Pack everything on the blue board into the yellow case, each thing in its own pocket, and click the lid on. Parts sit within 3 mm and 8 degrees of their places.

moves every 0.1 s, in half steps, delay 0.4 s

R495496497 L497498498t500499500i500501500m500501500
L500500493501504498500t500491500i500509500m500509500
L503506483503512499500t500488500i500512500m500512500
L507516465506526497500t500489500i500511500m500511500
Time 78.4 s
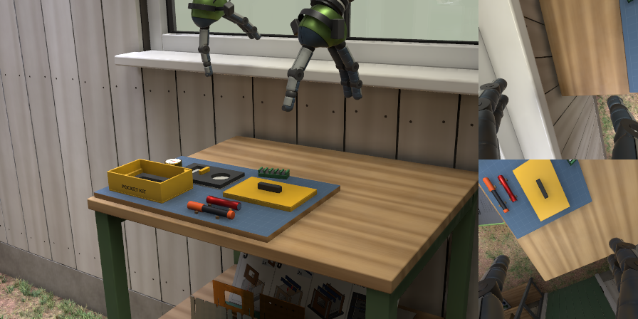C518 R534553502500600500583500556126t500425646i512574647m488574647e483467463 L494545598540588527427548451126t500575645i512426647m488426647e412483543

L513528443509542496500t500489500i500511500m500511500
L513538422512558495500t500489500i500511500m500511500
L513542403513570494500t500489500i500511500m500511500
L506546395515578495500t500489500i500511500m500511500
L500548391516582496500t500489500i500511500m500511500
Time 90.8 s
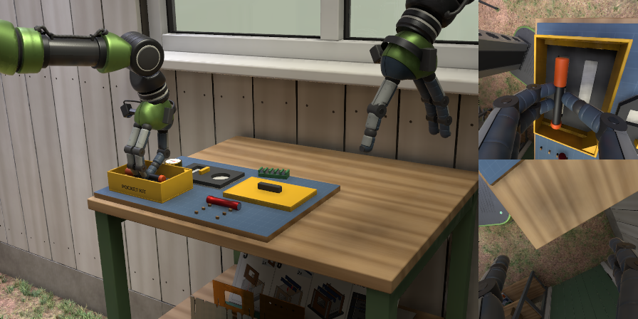C518 R561561466500600500587500549126t500425646i512574647m488574647e508474432 L450595532480595474554533577008t500513645i512488646m488489646e383515483

hold
hold
Lt500493497i500506498m500506498
Lt500498499i500502499m500502499
Lt500501500i500499500m500499500
Lt500502500i500498500m500498500
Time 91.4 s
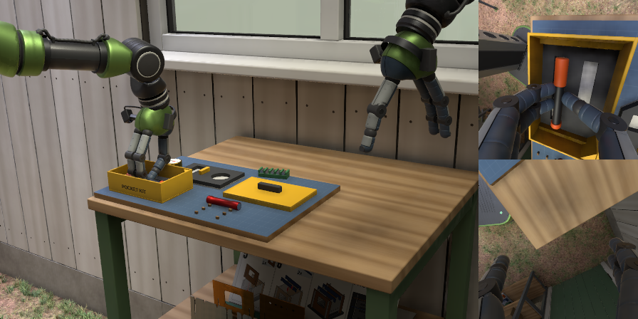C518 R561561466500600500587500549126t500425646i512574647m488574647e508474432 L450598532480595475554532578008t500513645i512488646m488488646e384515483

Li500498500m500498500
Li500498500m500498500
L498498499
L498490499
L498480499
L499462497i500499500m500499500
L500448496t500501501
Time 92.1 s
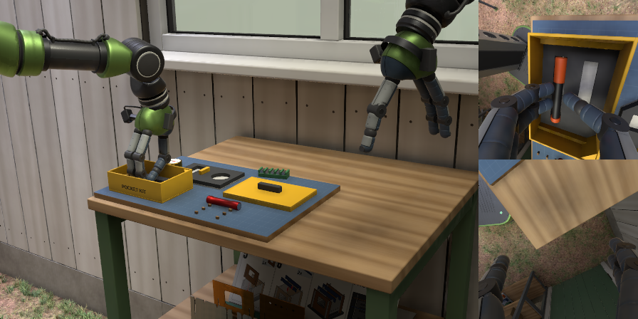C518 R561561466500600500587500549126t500425646i512574647m488574647e508474432 L450598532480595475554532578012t500515645i512486647m488486646e384515483

L512448488501500498500
L528456480505500496500
L556472464511500493500
L580486447516500489500
L601494434519500483500
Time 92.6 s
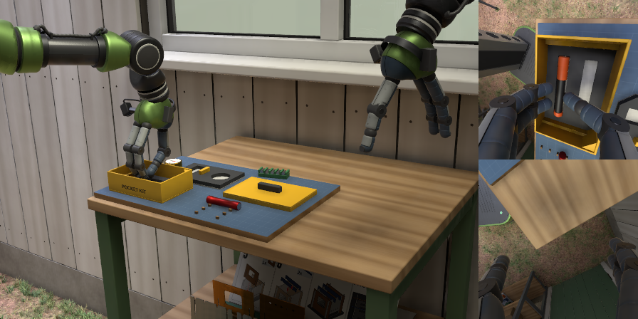C518 R561561466500600500587500549126t500425646i512574647m488574647e508474432 L450592532480595475554532578014t500516645i512485647m488485647e383515482

L611498426520500482500
L617498423521500480500
L616498422523500481500
L607498429520500482500
L592498438516500484500
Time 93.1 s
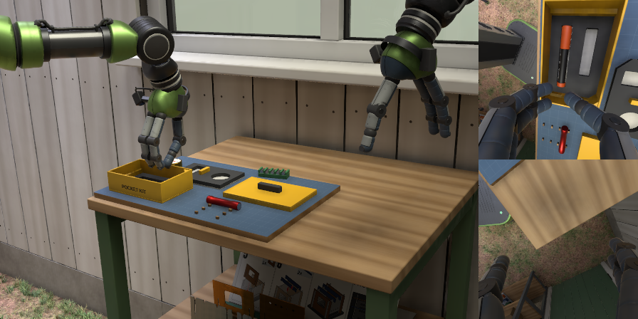C518 R561561466500600500587500549126t500425646i512574647m488574647e508474432 L461587525485597482556523580015t500516646i512484647m488485647e383515484

L565502457512500488500
L540506472
hold
L506504494501500498500
hold
